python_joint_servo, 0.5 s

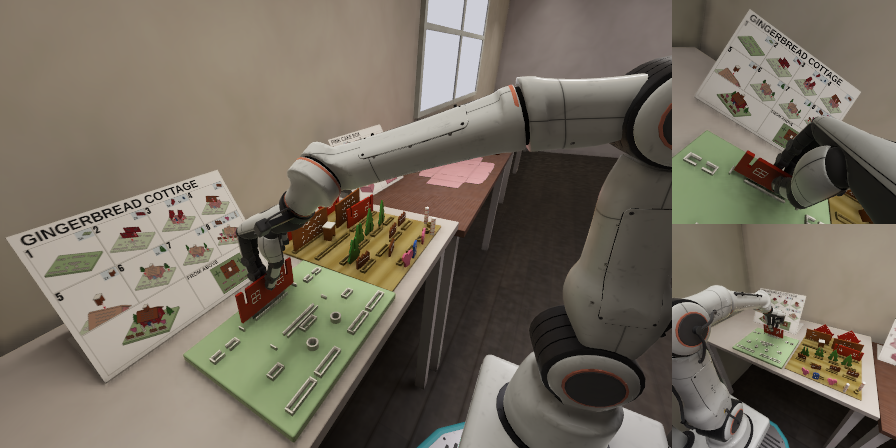R joints -14 -4 113 -27 38 19, 613 128 86, 7 4 -100, 100 -5 6, 1, tips 21 53 177, 34 75 179, 9 77 178, -15 61 79, -31 60 72. Torso joints 333. Base. Camera 177 470 482, 51 -73 -46, -83 -56 -5
arm.servo_j([-0.247, -0.073, 1.969, -0.464, 0.661, 0.335])
arm.gripper.move(0.001)
arm.move_thumb(0.021, 0.053, 0.177)
arm.move_index(0.034, 0.075, 0.179)
arm.move_middle(0.009, 0.077, 0.178)
arm.move_ring(-0.015, 0.061, 0.079)
arm.move_little(-0.031, 0.060, 0.072)
torso.move(0.333)
base.move(0.000, 0.000, 0.000)

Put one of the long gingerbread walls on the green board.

arm.servo_j([-0.246, -0.070, 1.992, -0.474, 0.628, 0.374])
arm.gripper.move(0.000)
arm.move_thumb(0.023, 0.064, 0.174)
arm.move_index(0.033, 0.069, 0.177)
arm.move_middle(0.008, 0.073, 0.175)
arm.move_ring(-0.015, 0.062, 0.079)
